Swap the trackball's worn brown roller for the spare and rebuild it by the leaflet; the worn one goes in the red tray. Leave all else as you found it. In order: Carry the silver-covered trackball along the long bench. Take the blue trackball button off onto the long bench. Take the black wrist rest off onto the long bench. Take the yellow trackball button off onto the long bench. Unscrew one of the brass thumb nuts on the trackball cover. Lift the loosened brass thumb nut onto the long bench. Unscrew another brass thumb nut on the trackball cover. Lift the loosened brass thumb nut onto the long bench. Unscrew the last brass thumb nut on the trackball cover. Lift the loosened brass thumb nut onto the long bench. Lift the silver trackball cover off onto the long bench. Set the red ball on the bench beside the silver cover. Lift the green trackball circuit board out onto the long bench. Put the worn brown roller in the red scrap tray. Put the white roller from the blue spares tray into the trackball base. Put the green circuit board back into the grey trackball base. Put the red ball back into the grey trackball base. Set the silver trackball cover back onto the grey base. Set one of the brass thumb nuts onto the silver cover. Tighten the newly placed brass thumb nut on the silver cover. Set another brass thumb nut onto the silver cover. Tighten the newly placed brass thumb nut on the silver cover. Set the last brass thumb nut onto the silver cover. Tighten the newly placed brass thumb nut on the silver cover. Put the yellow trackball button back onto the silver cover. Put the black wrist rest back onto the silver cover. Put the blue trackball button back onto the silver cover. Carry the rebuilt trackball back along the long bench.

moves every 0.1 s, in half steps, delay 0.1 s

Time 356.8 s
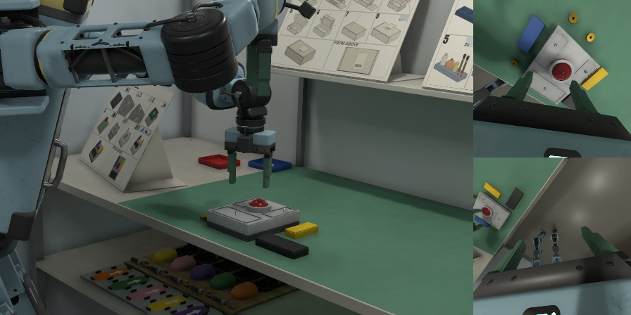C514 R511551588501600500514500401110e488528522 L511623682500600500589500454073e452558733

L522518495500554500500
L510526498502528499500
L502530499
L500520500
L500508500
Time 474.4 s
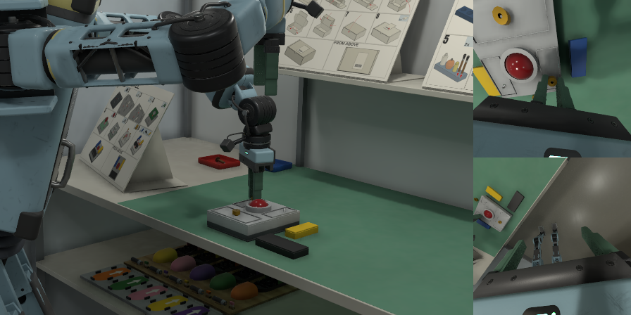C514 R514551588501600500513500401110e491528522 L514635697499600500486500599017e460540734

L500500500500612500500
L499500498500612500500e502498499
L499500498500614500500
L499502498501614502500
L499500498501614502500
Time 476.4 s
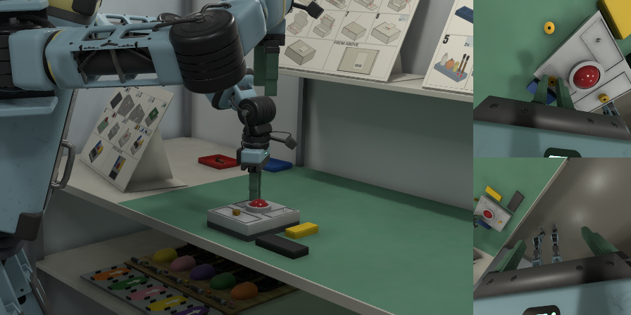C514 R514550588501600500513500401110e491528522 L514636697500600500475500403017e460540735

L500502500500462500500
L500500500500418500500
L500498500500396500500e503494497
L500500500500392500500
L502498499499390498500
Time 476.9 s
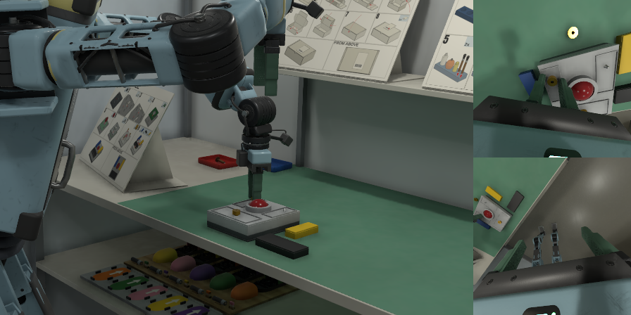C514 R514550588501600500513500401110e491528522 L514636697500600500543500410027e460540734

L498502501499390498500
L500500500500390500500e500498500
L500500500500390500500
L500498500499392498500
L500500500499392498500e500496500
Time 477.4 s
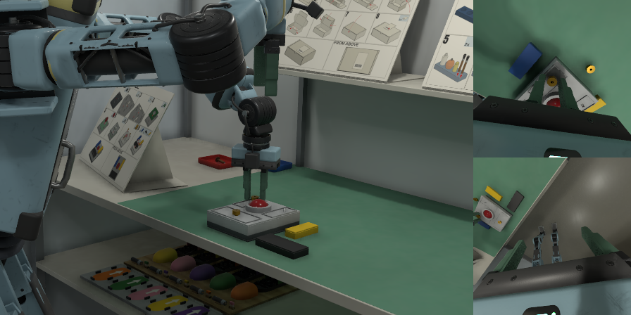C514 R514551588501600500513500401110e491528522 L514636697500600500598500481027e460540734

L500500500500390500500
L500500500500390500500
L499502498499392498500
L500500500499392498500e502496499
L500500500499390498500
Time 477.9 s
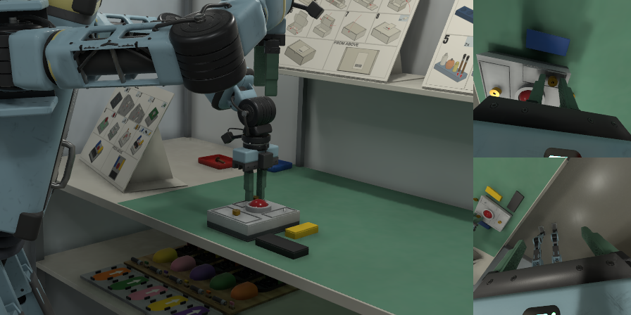C514 R514551588501600500513500401110e491528522 L514636696500600500567500574027e460540735

L502500499500390500500
L500500500500390500500
L500500500499390498500e501496497
L500500500499392498500
L500500500500392500500
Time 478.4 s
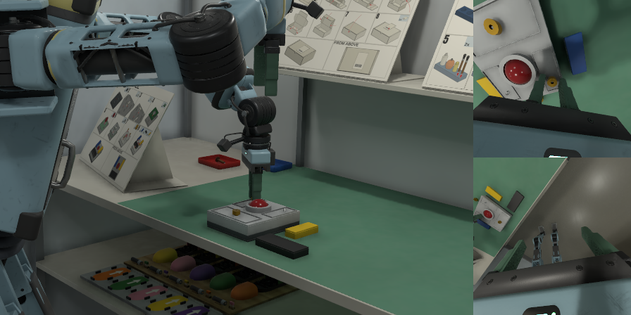C514 R514550588501600500513500401110e491528522 L514636697500600500471500596027e460540734

L498502501500390500500
L502500499499390498500
L500500500499392498500e502496499
L500500500500394500485
L500498500500428500500
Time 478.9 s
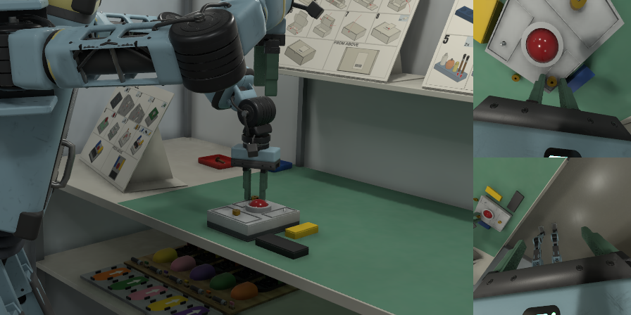C514 R514551588501600500513500401110e491528522 L514636697500600500403500525027e460540734

L500500500500476500500
L500500500500534500500
L500500500500584500500
L500500500500610500500e502498499
L500500500501614502500
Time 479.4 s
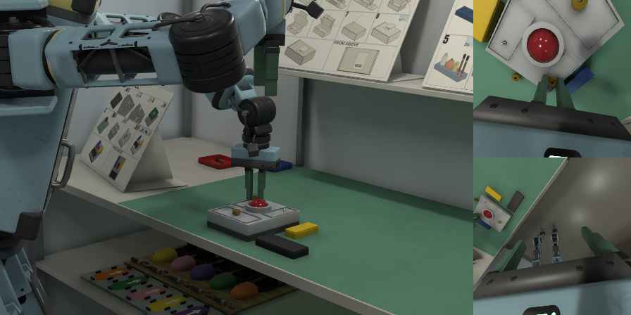C514 R514550588501600500513500401110e491528522 L514636697500600500410500543017e460540734

L500500500501614502500
L500500500501614502500
L500500500500614500500
L500500500500614500500e502496499
L499500498501614502500
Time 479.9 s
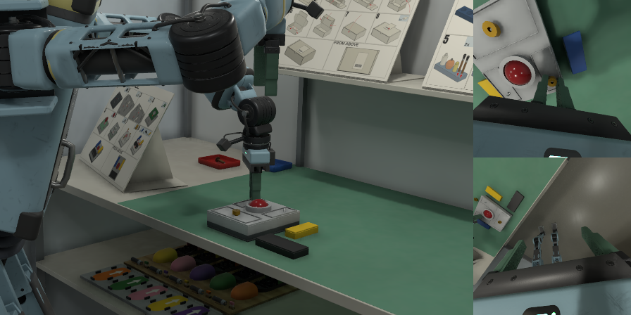C514 R514550588501600500513500401110e491528522 L514636697500600500495500600017e460541735

L499500498501614502500
L499500498500614500500
L499500498500614500500
L499500498501614502500e503498497
L499500498501614502500
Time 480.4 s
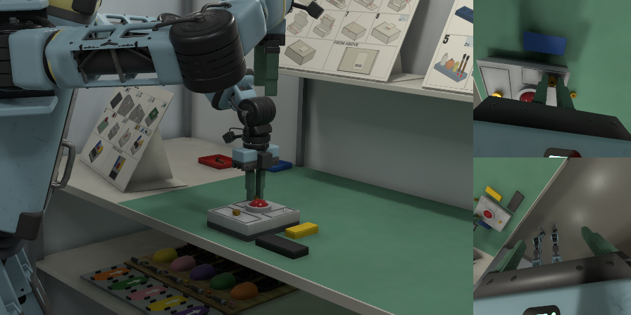C514 R514550589501600500513500401110e491528522 L514636697500600500585500552017e460541735

L499500498501614502500
L499500498501614502500
L499500498501614502500e502498499
L499502498499614503500
L499502498499614503500
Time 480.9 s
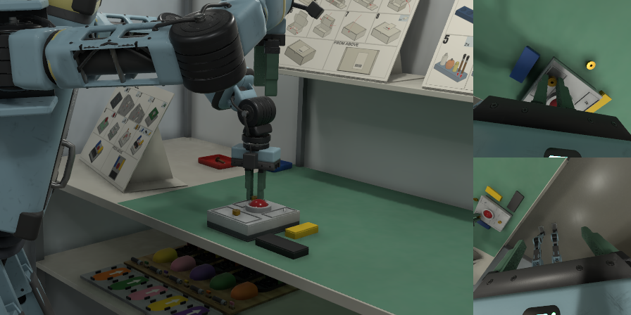C514 R514551588501600500513500401110e491528522 L514636697500600500581500441017e460540734

L499502498501612502500
L499502498501612502500e501496497
L499502498501614502500
L499502498501614502500
L499502498501612502500
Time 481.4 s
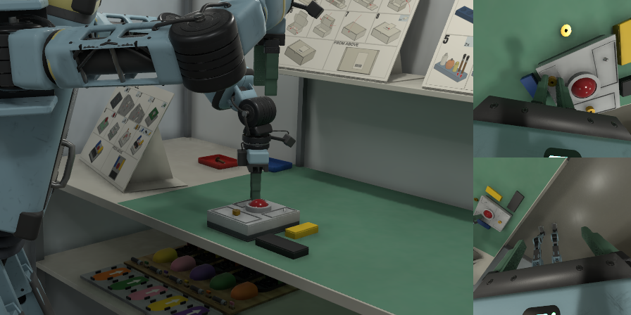C514 R514551588501600500513500401110e491528522 L514636697500600500488500401017e460541734

L498502501500576500500
L498502501500530500500
hold
hold
L500502500500456500510e503494497
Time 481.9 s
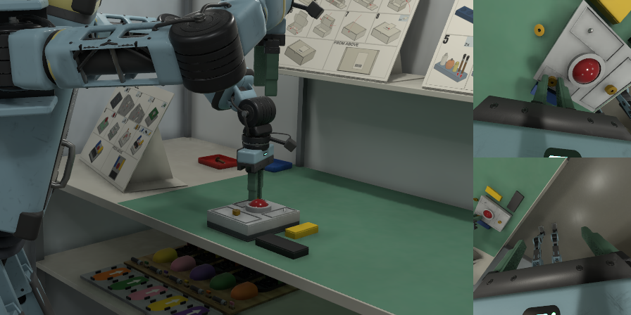C514 R514551588501600500513500401110e491528522 L514636697500600500455500411017e459541735

L500502500500412500500
L500500500500394500500
L500498500500392500500
L500498500499394498500e500496500
L500500500499394498500
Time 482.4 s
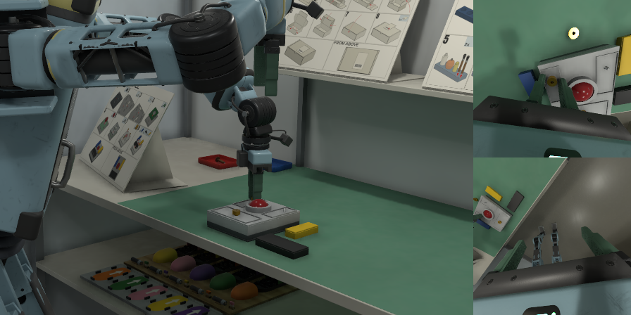C514 R514551588501600500513500401110e491528522 L514636697500600500535500406027e460541734

L500500500499394498500
L500500500500394500500
L500500500500394500500e502496499
L500500500499402498485
L500500500499440498500
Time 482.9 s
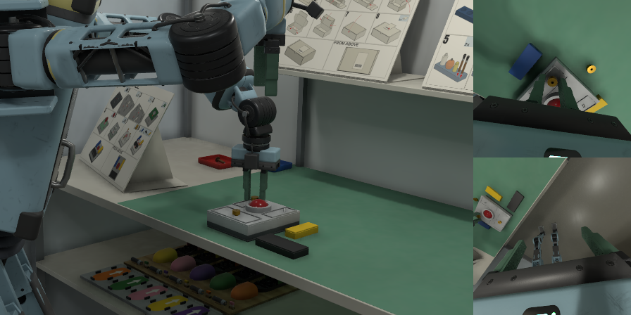C514 R514551588501600500513500401110e491528522 L514636697500600500599500487026e460540734

L500498500500486500500
L500500500500542500500
L500500500500586500500
L500500500501604502500
L500500500501606502500e503496497
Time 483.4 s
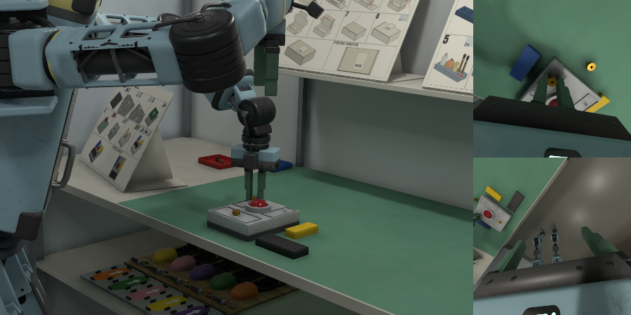C514 R514550588501600500513500401110e491528522 L514636697500600500584500446018e460541735

L500500500501606502500
L500500500501606502500
L500500500501606502500
L500500500501606502500
L500500500501606502500e504496498
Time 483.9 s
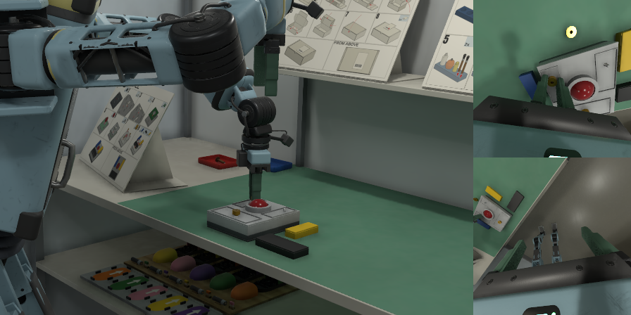C514 R514551588501600500513500401110e491528522 L514636697500600500510500401018e460541735

L500500500500598500500
L500500500500562500500
hold
hold
hold
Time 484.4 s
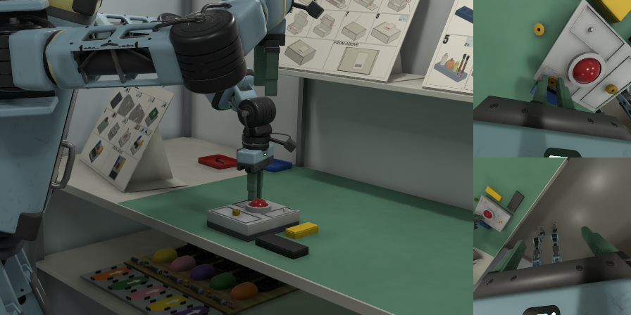C514 R514550588501600500513500401110e491528522 L514636697500600500455500411018e460541735

L500500500500456500510
L500500500500412500509
L500500500500394500500e501496497
L500500500500394500500
L500500500499394498500
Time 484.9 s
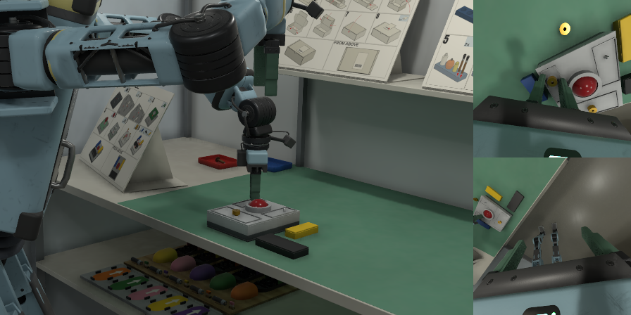C514 R514550588501600500513500401110e491528522 L514636697500600500525500403027e460540734

L498502501499394498500
L500500500500394500500e502496499
L500500500500394500500
L502500499500394500500
L500500500499402498485
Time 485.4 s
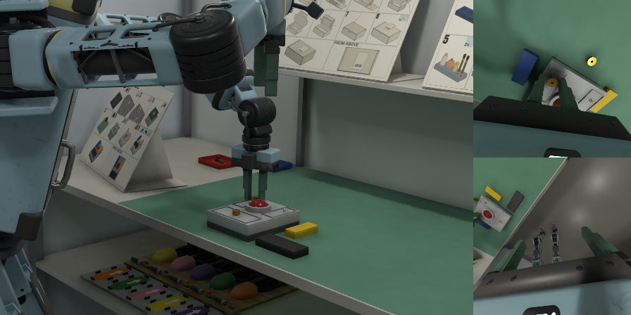C514 R514551588501600500513500401110e491528522 L514636697500600500591500459027e460540734

L499500498499440498500
L500500500500486500500
L500500500500542500500
L500500500500584500500e501494497
L500500500501602502500
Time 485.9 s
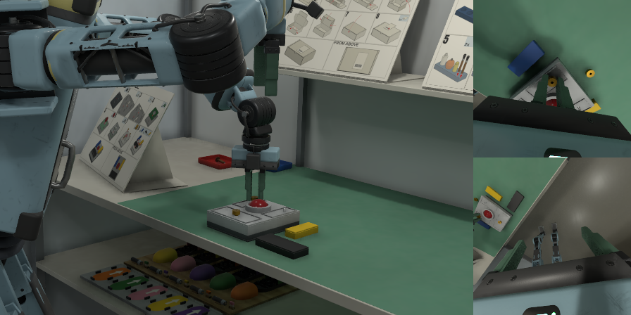C514 R514550588501600500513500401110e491528522 L514636697500600500593500464017e460541734

L500500500501606502500
L500500500501606502500
L500500500500606500500
L500500500500606500500e502496499
L500500500501606502500
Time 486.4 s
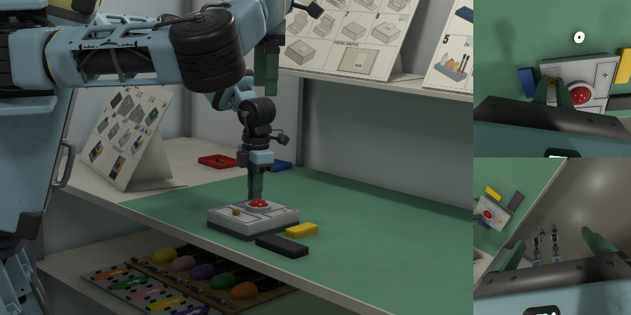C514 R514551588501600500513500401110e491528522 L514636697500600500520500402017e460541734

L500500500501606502500
L500500500500598500500
L500500500500562500500
hold
hold
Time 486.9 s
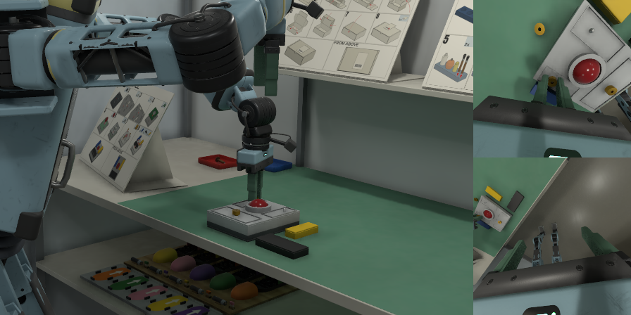C514 R514550588501600500513500401110e491528522 L514636697500600500455500411017e460541735

hold
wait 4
L502500499500460500510
L502500499500420500500
L502500499499404498500
L500500500500404500500
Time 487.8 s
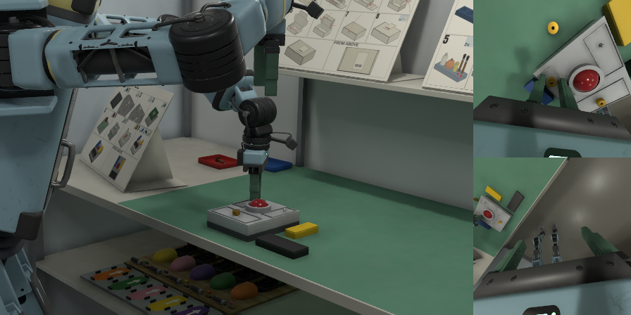C514 R514551588501600500513500401110e491528522 L514636697500600500492500400027e460541734

L498500501500404500500e502496499
L500500500500404500500
L500500500499404498500
L500500500499410498485
L500500500500444500500
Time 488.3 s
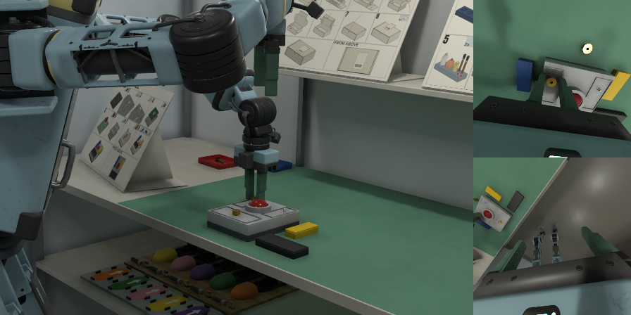C514 R514551588501600500513500401110e491528522 L514636697500600500578500438022e459542735

L500500500500490500500
L502500499500548500500e503494497
L502500499500592500500
L502500499500612500500
L500500500500616500500
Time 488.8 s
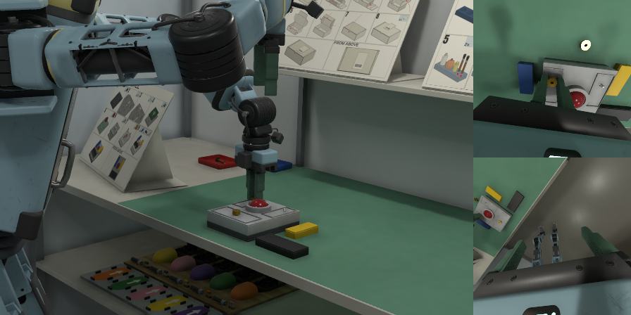C514 R514550588501600500513500401110e491528522 L514636697500600500550500413018e460541734

L500500500501616502500
L500500500501608502500e503496497
L500500500500568500500
L502500499500526500500
hold
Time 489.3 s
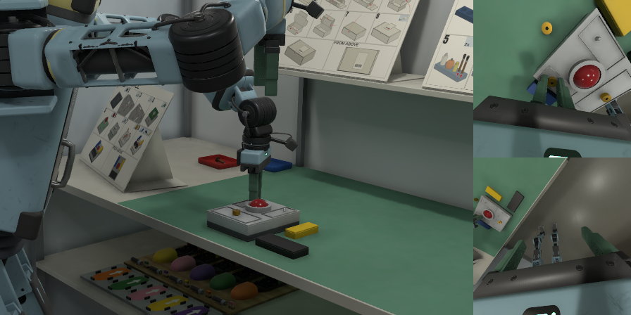C514 R514550588501600500513500401110e491528522 L514636697500600500469500405018e460541734

hold
L500500500500520500500
L500500500500536500500
L500500500500528500500
hold
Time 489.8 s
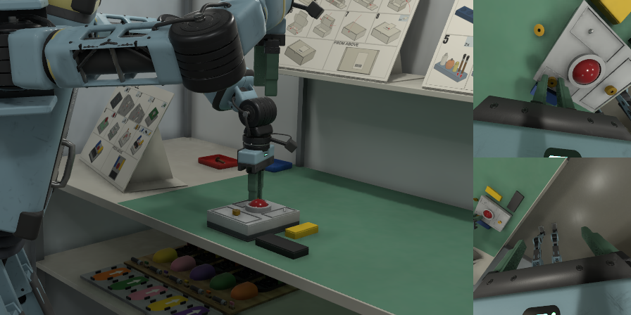C514 R514551588501600500513500401110e491528522 L514636697500600500453500412018e460541734

hold
L500500500500500500510
L500500500500500500509
hold
hold
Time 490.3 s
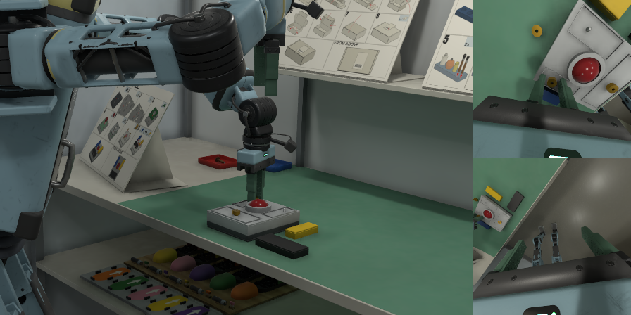C514 R514551588501600500513500401110e491528522 L514636697500600500451499413027e460541734

L498498501
L498482501
L500462500
L502448499500498500500
L502444499500492500503
L506462499500470500500
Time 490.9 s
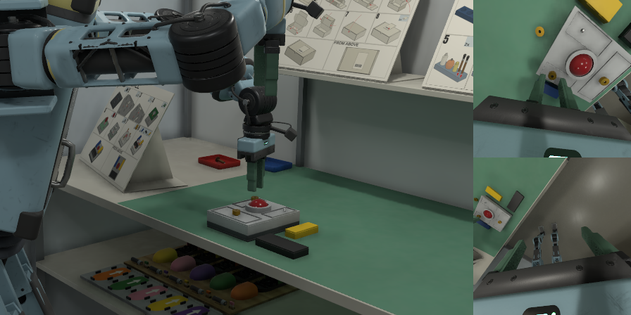C514 R514550588501600500513500401110e491528522 L514628697500600500453500412027e458538736

L514484502500444500500e506488495
L521500501500418500500e514496487
L524502500500400500500e515502484
L526504499500394500500e514504483
L525506502499392498500e514504483
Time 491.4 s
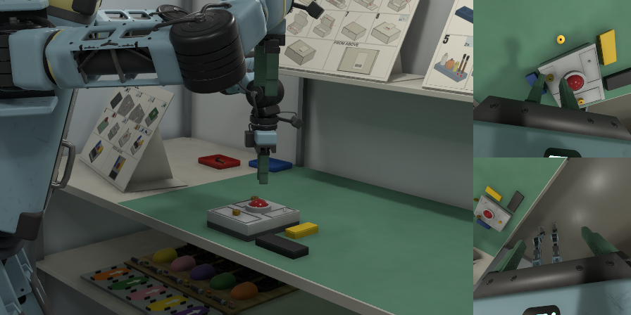C514 R514550588501600500513500401110e491528522 L520625697499600500529500404030e461535733

L525506502499390498500
L525504502500390500500
L524506500500392500500
L526506499499392498500
L526504499499392498500e517500479
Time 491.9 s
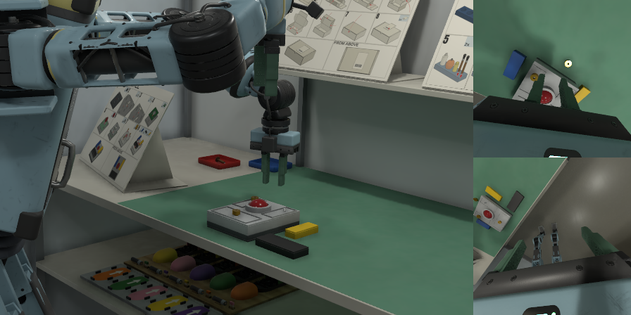C514 R514551588501600500513500401110e491528522 L527626697500600500597500475030e465538729

L527504501500390500500
L527504501500390500500
L525506502500392500500
L524508500501394497500
L522518501501400497500
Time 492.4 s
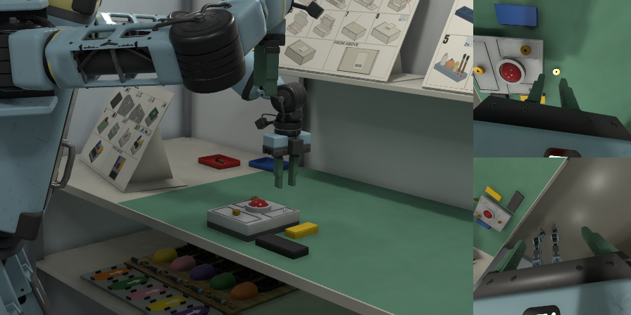C514 R514550588501600500513500401110e491528522 L534628697500600500571500570030e469539722

L516540501500424500500
L512556501500452500500
L504552500500478500500
L502536499
L500520500
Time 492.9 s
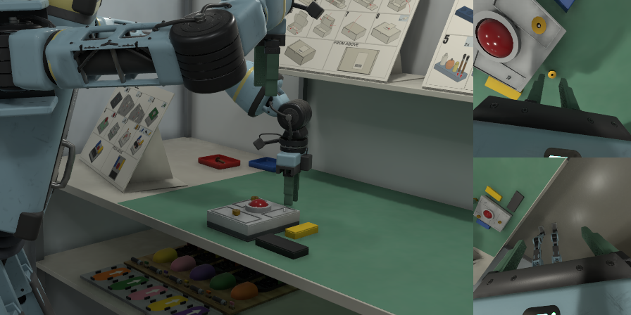C514 R515551588501600500513500401110e491528522 L536638698499600500538501593030e471546717

L500510500
hold
hold
hold
L500510500
L502522499
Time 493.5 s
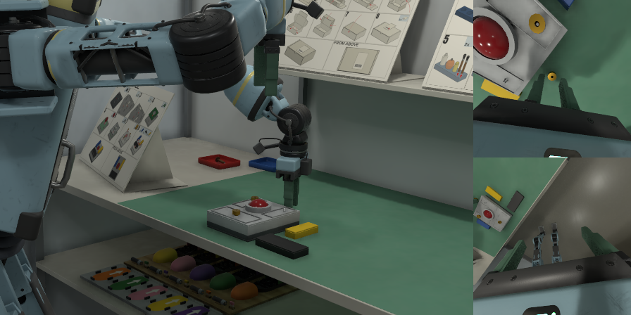C514 R514550588501600500513500401110e491528522 L537641698500600500538500592030e471549716

L502526499
L502520499502498499482
L502510499
L500504500500500500500
hold
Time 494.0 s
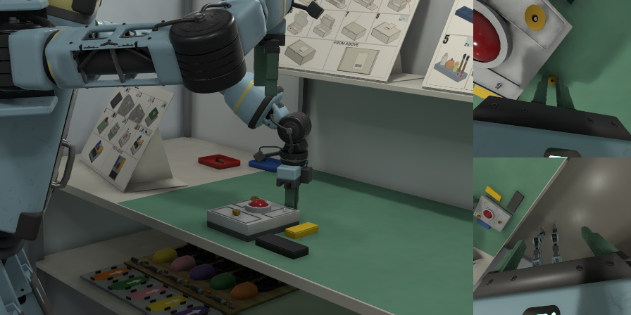C514 R514550588501600500513500401110e491528522 L537645697500600500538500593017e472552713

L500498500
L500482500e501480506
L500460500500498500500e500464513
L498436496500484500500
L496426491500466500500
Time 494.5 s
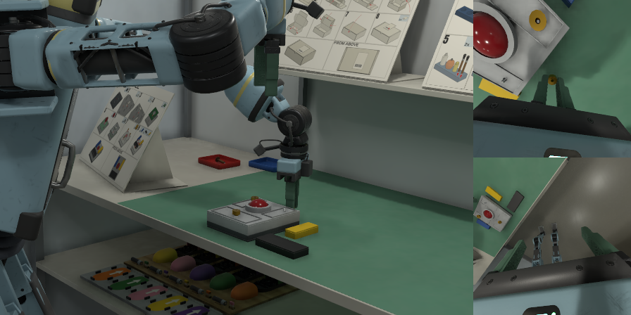C514 R514550588501600500513500401110e491528522 L537637697500600500533500594017e472545716

L494432483500438500500
L493448475498412501500
L493468470500398500500
L491484471500396500500e507472490
L491492471499396498500e508476488
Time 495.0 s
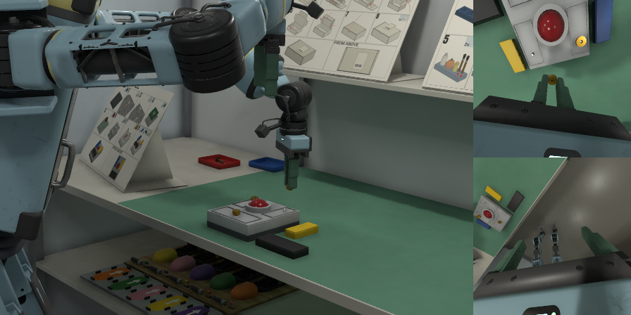C514 R514551588501600500513500401110e491528522 L535626691500600500465500594017e471536718

L492490473499396498500e506478489
L491490471498396501500e506480484
L491494471498394501500
L491494471500394500500
L493492470500394500500
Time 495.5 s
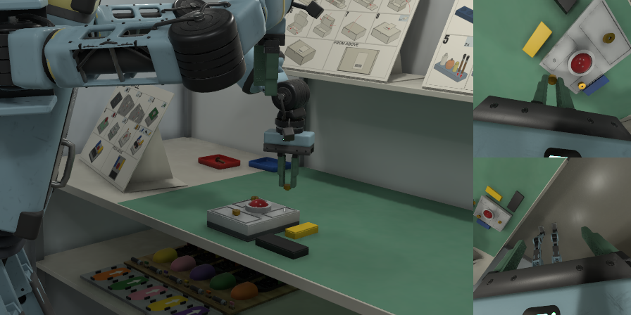C514 R514551588501600500513500401110e491528522 L533623683500600500401500513017e473529714

L492498473500404500500e505494491
L493508479500422500500e501518502
L495522489500450500500e500530504
L500524496499478498500
L499526498500494500500
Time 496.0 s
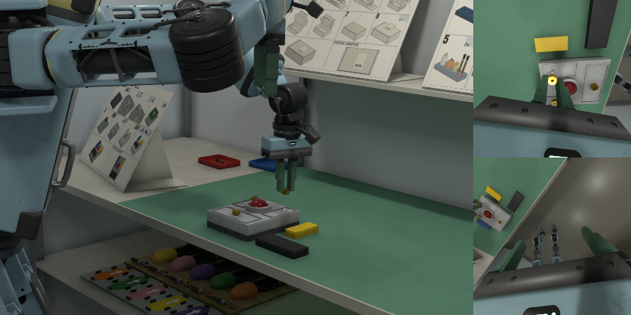C514 R514550588501600500513500401110e491527522 L531625678500600500411500455017e474531713

L502512499500498500500
L500504500
hold
hold
hold
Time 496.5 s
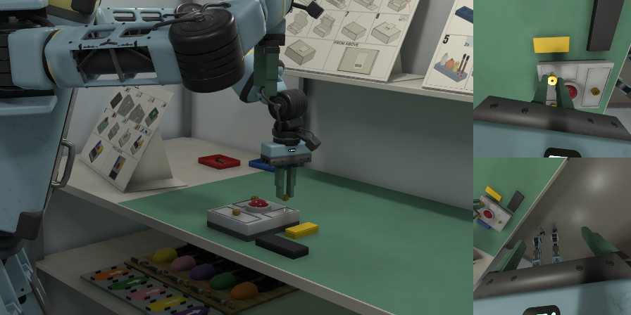C514 R514550588501600500513500401110e491528522 L531628678500600500411500454017e474533712

hold
L501510502
L501522502
L498526501
L500522500
L500518500
L500516500500508500500
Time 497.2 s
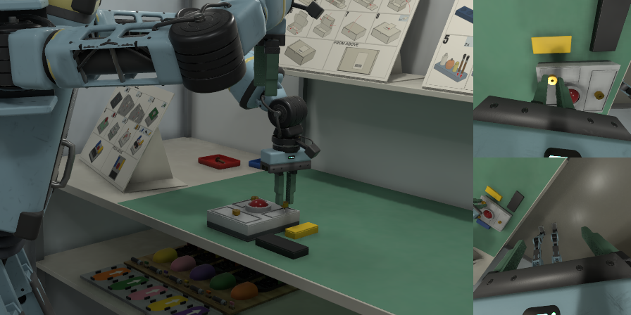C514 R514550588501600500513500401110e491528522 L531633679500600500411500454017e474537711

L500512500500550500500e495524509
L502504499500594500500e493524514
L502504499500614500500
L502504499500620500500
L501504497500620500500
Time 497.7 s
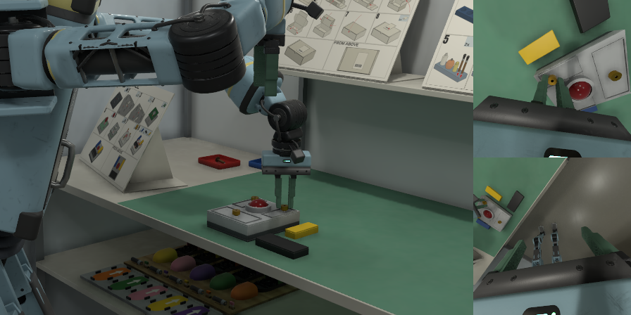C514 R514551588501600500513500401110e491528522 L531635679500600500400500510017e474541713

L499506498501620502500
L499506498501620502500
L499506498501620502500
L499506498500620500500
L499504498498620501500e498504501
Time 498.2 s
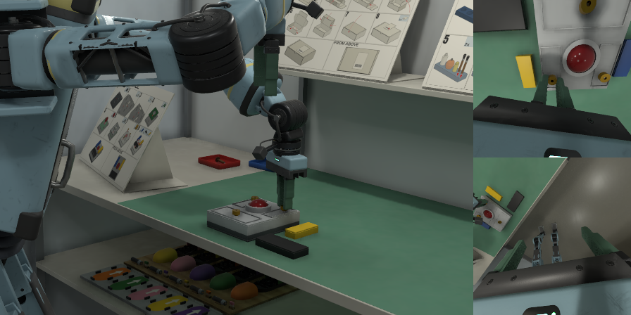C514 R514551588501600500513500401110e491528522 L531635678500600501465499594017e473543714

L499506498501620502500
L497506499501620502500
L497504499501620502500
L498504501501620502500
L498504501501620502500
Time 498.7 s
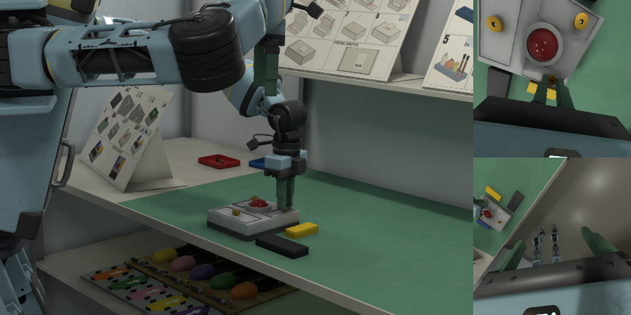C514 R514551588501600500513500401110e491528522 L531635678500600500569499572017e472544714

L498504501501620502500
L498506501501618502500
L498506501501616502500e500502500
L498506501501614502500
L499506503501614502500
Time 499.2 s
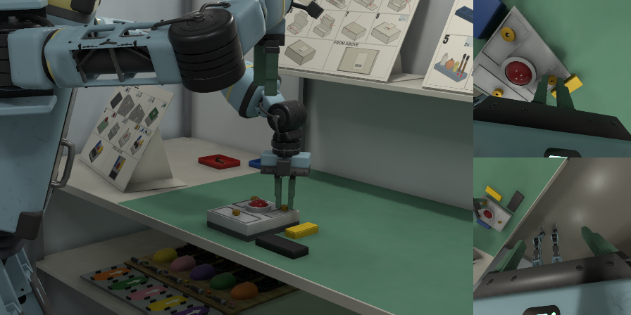C514 R514551588501600500513500401110e491528522 L531635678501600500592500460017e472546715

L499506503501614502500
L499506503501614502500
L501506502501614502500
L501506502501614502500
L501504502500584500500
